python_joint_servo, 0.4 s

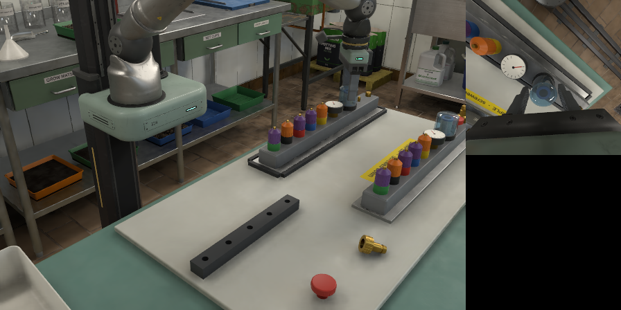R joints -7 47 45 84 -35 64 -165, 525 336 104, 0 0 -100, -69 73 0, 56. Torso joints 529. Camera 1079 -722 542, -59 65 -48, 74 68 0
arm.servo_j([-0.114, 0.822, 0.791, 1.468, -0.616, 1.115, -2.879])
arm.gripper.move(0.056)
torso.move(0.529)

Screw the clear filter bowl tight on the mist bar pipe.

arm.servo_j([-0.114, 0.822, 0.791, 1.468, -0.616, 1.115, -2.880])
arm.gripper.move(0.038)
